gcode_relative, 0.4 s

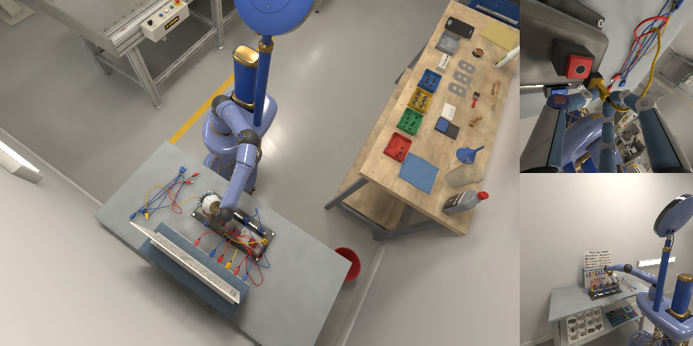R 484 190 128, -13 -65 -75, -11 -74 66, 13, tips 0 -21 147, 10 8 147, -5 7 144. Base. Camera 665 532 1315, -35 -15 -92, -54 84 7

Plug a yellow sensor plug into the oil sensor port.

G91 G1 X-0.2 Y-0.3 Z-1.3 A0.0 B0.0 C0.0 S8.3
M100 (middle) -1.1 -7.1 -3.4
